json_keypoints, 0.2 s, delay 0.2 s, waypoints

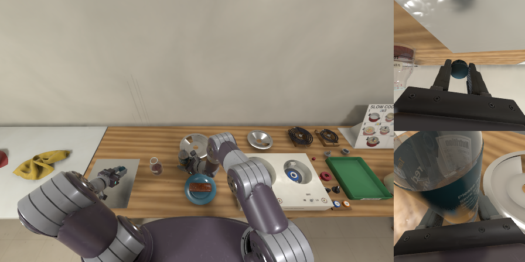R 509 83 44, 48 70 -54, 83 -56 0, 61. L 445 426 74, 77 -22 -61, 36 93 12, 33. Base. Head 0 49. Camera 21 2 893, 66 0 -75, 0 -100 0
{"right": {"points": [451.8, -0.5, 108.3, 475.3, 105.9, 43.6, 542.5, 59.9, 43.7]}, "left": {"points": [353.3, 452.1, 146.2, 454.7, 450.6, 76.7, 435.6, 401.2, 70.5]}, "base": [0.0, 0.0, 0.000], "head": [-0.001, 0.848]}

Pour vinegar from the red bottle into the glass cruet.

{"right": {"points": [451.7, -1.0, 108.2, 461.7, 114.7, 43.6, 555.9, 50.5, 43.9]}, "left": {"points": [353.0, 451.6, 145.9, 453.3, 448.6, 76.1, 437.1, 404.7, 70.6]}, "base": [-0.4, -0.2, 0.000], "head": [-0.012, 0.847]}
